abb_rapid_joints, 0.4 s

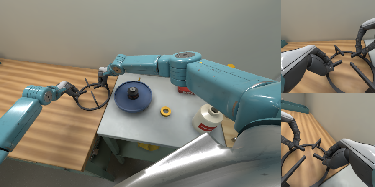R joints 70 17 -88 52 66 -29 49, 641 -72 70, -2 40 -92, 100 4 0, 1, tips 15 37 124, 23 54 126, 6 54 125. L joints 54 14 -55 58 40 -43 47, 634 66 70, 2 -42 -91, -100 -4 0, 2, tips 15 -38 124, 21 -55 125, 3 -55 125. Torso joints 398. Base. Head -28 52. Camera 107 -35 608, 54 -29 -79, -47 -88 0
T_ROB_R: MoveAbsJ [69.8,17.1,-88.5,51.8,65.7,-29.3,48.6], vmax, fine, tool0;
T_ROB_R: g_MoveTo 1.5;
T_ROB_R: Set_thumb [15.3,37.2,124.0];
T_ROB_R: Set_index [23.2,53.6,125.7];
T_ROB_R: Set_middle [6.4,53.8,125.1];
T_ROB_L: MoveAbsJ [53.7,14.2,-55.3,58.2,39.5,-42.5,47.3], vmax, fine, tool0;
T_ROB_L: g_MoveTo 1.6;
T_ROB_L: Set_thumb [15.4,-38.2,123.7];
T_ROB_L: Set_index [21.3,-54.6,125.1];
T_ROB_L: Set_middle [3.2,-54.9,124.8];
Set_torso [398.1];
Set_base [0.0,0.0,0.0];
Set_head [-27.9,52.0];

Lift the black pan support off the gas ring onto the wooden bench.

T_ROB_R: MoveAbsJ [69.7,17.0,-88.4,51.5,66.0,-29.4,48.2], vmax, fine, tool0;
T_ROB_R: g_MoveTo 5.5;
T_ROB_R: Set_thumb [15.5,34.6,124.5];
T_ROB_R: Set_index [23.5,56.3,125.9];
T_ROB_R: Set_middle [6.1,56.4,125.5];
T_ROB_L: MoveAbsJ [53.7,14.1,-55.3,57.8,39.7,-42.5,47.2], vmax, fine, tool0;
T_ROB_L: g_MoveTo 5.7;
T_ROB_L: Set_thumb [15.3,-35.5,124.1];
T_ROB_L: Set_index [21.6,-57.2,125.5];
T_ROB_L: Set_middle [3.6,-57.5,125.2];
Set_base [-0.3,-0.1,0.0];
